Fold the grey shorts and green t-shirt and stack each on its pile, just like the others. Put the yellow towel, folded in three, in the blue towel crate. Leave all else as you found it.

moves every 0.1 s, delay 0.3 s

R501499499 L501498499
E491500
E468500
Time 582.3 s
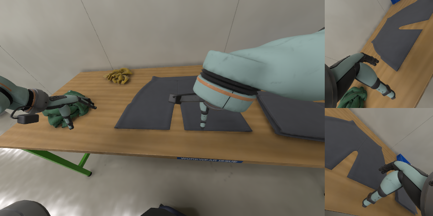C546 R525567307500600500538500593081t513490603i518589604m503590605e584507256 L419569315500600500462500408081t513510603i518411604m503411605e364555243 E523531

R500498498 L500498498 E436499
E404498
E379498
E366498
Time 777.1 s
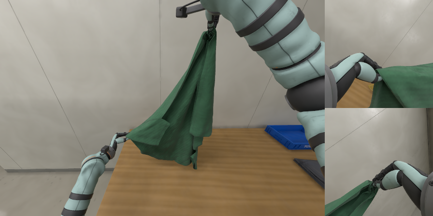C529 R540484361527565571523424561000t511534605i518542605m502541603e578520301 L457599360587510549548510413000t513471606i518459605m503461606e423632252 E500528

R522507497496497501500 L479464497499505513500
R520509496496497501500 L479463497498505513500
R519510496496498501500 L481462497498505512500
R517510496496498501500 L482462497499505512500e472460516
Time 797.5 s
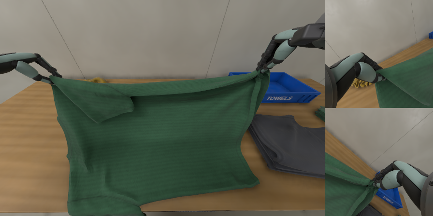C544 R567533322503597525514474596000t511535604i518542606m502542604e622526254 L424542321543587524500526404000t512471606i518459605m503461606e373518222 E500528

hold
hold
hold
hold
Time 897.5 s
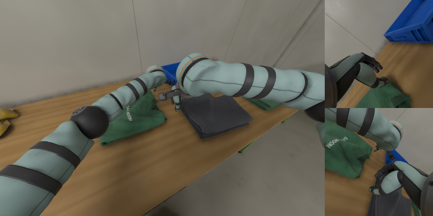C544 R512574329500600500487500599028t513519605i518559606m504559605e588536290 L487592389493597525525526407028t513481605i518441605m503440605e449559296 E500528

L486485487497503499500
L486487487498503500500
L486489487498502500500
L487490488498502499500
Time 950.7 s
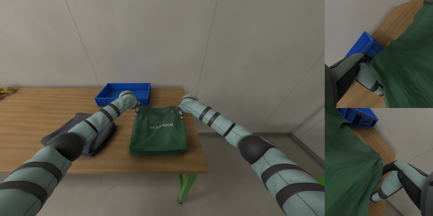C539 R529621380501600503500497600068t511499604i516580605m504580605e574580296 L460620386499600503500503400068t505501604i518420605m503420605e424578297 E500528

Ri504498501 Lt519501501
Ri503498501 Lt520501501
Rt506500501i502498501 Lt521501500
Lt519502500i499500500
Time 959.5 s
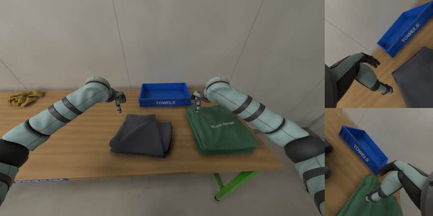C539 R542589365499599514490486598068t513499605i517580605m504580605e599570288 L446588365500599514500514401068t512501604i518421605m503420605e395569284 E500528

B500573495
B500573495
B500573495
B500574495
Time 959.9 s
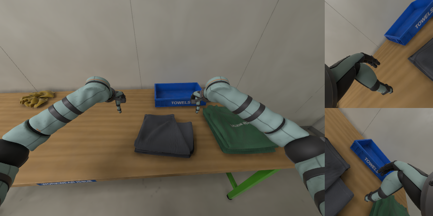C539 R542588365499599514490486598068t513499605i517580605m504580605e595570288 L446588365500599514500514401068t512501604i518421605m503420605e391569285 E500528

B500572495
B500571495
B500570495
B500569495
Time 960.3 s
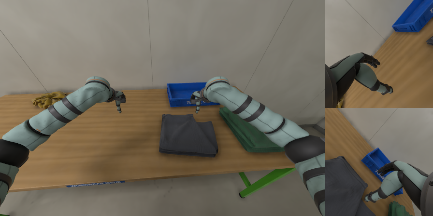C539 R542589365499599514490486598068t513499605i517580605m504580605e599570288 L446588365500599514500514401068t512501604i518421605m503420605e395569284 E500528

B500567496
B500565496
B500563496
B500561495
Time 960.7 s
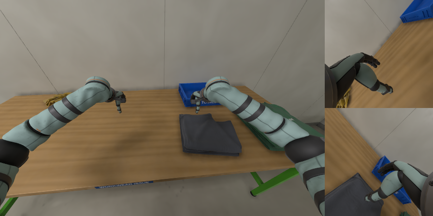C539 R542588365499599514490486598068t513499605i517580605m504580605e599570288 L446588365500599514500514401068t512501604i518421605m503420605e395569284 E500528

B500558496
B500555496
B500552496
B500549497
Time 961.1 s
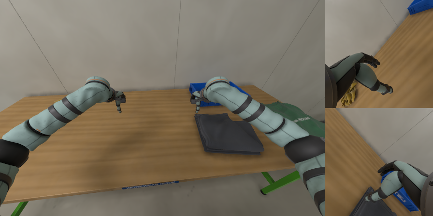C539 R542588365499599514490486598068t513499605i517580605m504580605e600570288 L446588365500599514500514401068t512501604i518421605m503420605e395569284 E500528

B500546497
B500542497
B500538497
B500534498
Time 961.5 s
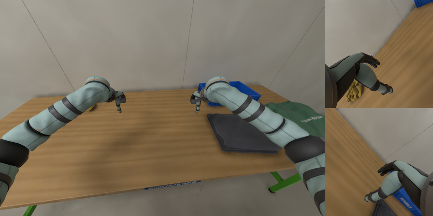C539 R542588365499599514490486598068t513499605i517580605m504580605e599570288 L446588365500599514500514401068t512501604i518421605m503420605e395569284 E500528

B500531498
B500527498
B500523498
B500518499
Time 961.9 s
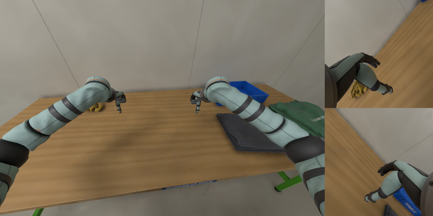C539 R542588365499599514490486598068t513499605i517580605m504580605e598570288 L446589365500599514500514401068t512501604i518421605m503420605e394569285 E500528

B500514499
B500510499
B500506500
hold
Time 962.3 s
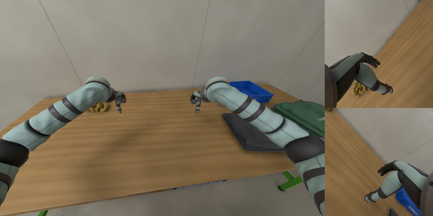C539 R542588365499599514490486598068t513499605i517580605m504580605e600570288 L446589365501599514500514401068t512501604i518421605m503420605e396569284 E500528

hold
hold
E505499
E526496
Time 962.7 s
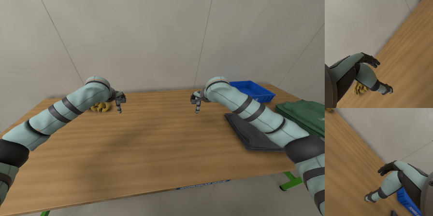C539 R542588365499599514490486599068t513499605i517580605m504580605e600570288 L446588365500599514500514401068t512501604i518421605m503420605e395569284 E500528

E557490
E588485
E605482
E603483
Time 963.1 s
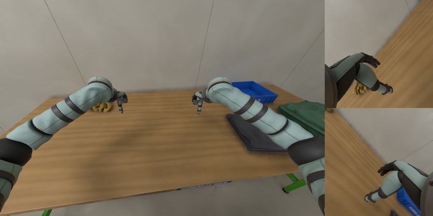C539 R546589363499599514493486599068t513499605i517580605m504580605e601570285 L450589366501599514497514401068t512501604i518421605m503420605e397569288 E502528

E581486
E548492
hold
hold
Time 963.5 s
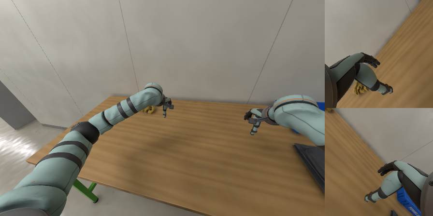C534 R595590334505599513532486594068t513499605i517580605m504580605e615572240 L508590374506599512458514410068t512501604i518421605m503420605e428571323 E525524

hold
hold
hold
hold
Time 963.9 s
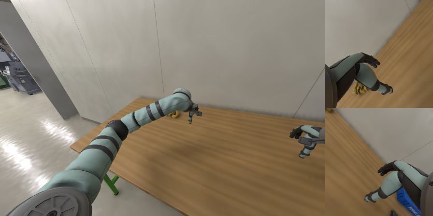C531 R611591316507599512547486587068t513499605i517580605m504580605e615572221 L532591370508599511444514418068t512501604i518421605m503420605e445572333 E535522

B500501499
B498505494
B494512487
B490520478
B487527470
B484534462
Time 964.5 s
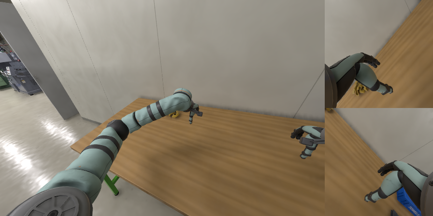C531 R611591316507599512547486587068t513499605i517580605m504580605e615573220 L532591370508599511444514418068t512501604i518421605m503420605e445572333 E535522

B482541456
B479546449
B477551444
B476556439
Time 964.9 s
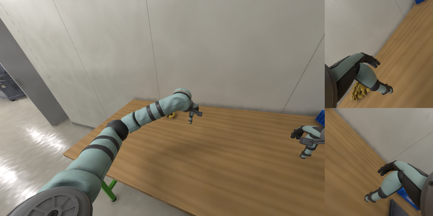C531 R611591316507599512547486587068t513499605i517580605m504580605e615572221 L532591370508599511444514418068t512501604i518421605m503420605e444572333 E535522

B475559436
B474561433
B474562431
B473563431
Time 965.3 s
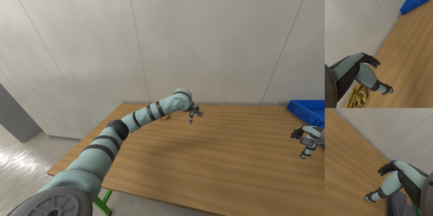C531 R611591316507599512547486587068t513499605i517580605m504580605e615573221 L532591370508599511444514418068t512501604i518421605m503420605e444572334 E535522

B473562432
B474561433
B475559436
B476555440
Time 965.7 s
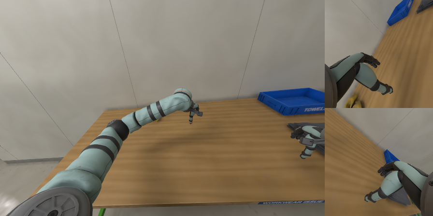C531 R612591316507599512547486587068t513499605i517580605m504580605e615573221 L532591371508599511444514418068t512501604i518421605m503420605e445572333 E535522

B478550444
B480546449
B482540456
B485533463
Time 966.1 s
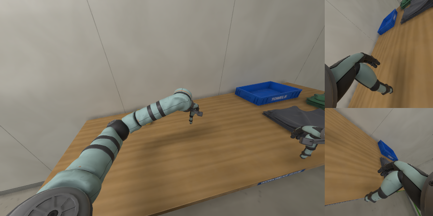C531 R612591316507599512547486587068t513499605i517580605m504580605e616573221 L533591371508599511444514418068t512501604i518421605m503420605e446572333 E535522

B488527471
B491520478
B494512486
hold
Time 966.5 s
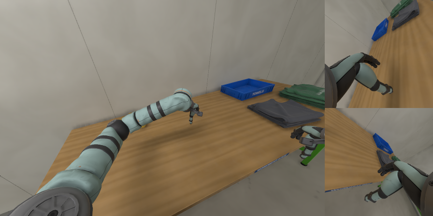C531 R612591316507599512547486587068t513499605i517580605m504580605e616573221 L533591370508599511444514418068t512501604i518421605m503420605e446572333 E535522

hold
hold
hold
hold
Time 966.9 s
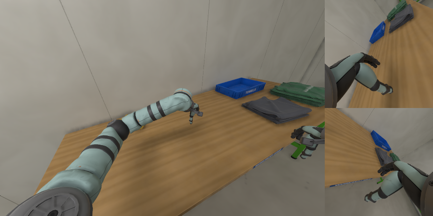C531 R612591316507599512547486587068t513499605i517580605m504580605e617573221 L533591370508599511444514418068t512501604i518421605m503420605e446572333 E535522

hold
hold
hold
hold
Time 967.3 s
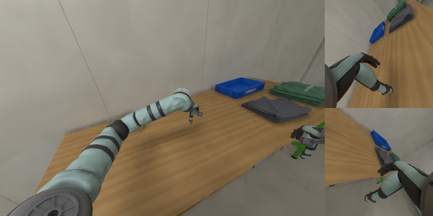C531 R611591316507599512547486587068t513499605i517580605m504580605e615572221 L532591370508599511444514418068t512501604i518421605m503420605e445572333 E535522

R500502499 L500502499
R500510500e501513503 L500510500e503513502
R499519500e504523505 L500519500499500500500e503523505
R500526500499500501500e506528505 L500526500e503528507
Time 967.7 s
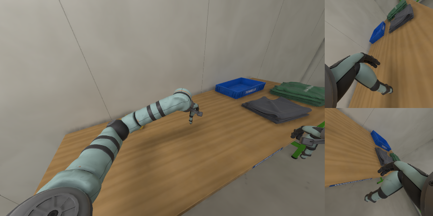C531 R611591316507599512547486587068t513499605i517580605m504580605e615573221 L532591370508599511444514418068t512501604i518421605m503420605e445572333 E535522

R501525500e506527505 L500525500e501526507
R500520499e507524504 L499519499e501523508
R498514498e508521505 L499513498e502521509
R498507497501500499500e508518506 L498507497501500500500e502517510
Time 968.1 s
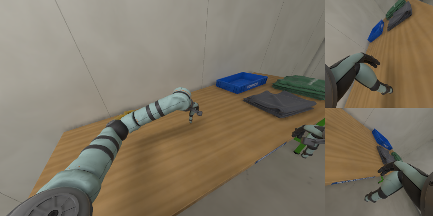C533 R609593313506599511547487587068t513499605i517580605m504580605e615573219 L530593367508599510444513418068t512501604i518421605m503420605e442573331 E535522

R499499497e506508504 L499500497501500500500e501508507
R499495498 L499496498
hold
hold
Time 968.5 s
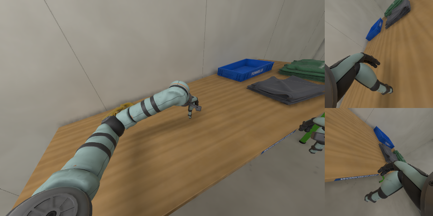C535 R604588307506599512546486588068t513499605i517580605m504580605e614570214 L524588361508599511445513418068t512501604i518421605m503420605e437569328 E535522

hold
L491498502500499500500t500497500i500503500m500502500
L481495503500497500500t500492500i500508500m500508500
R499499499 L475494502500496500500t500487500i500512500m500512500
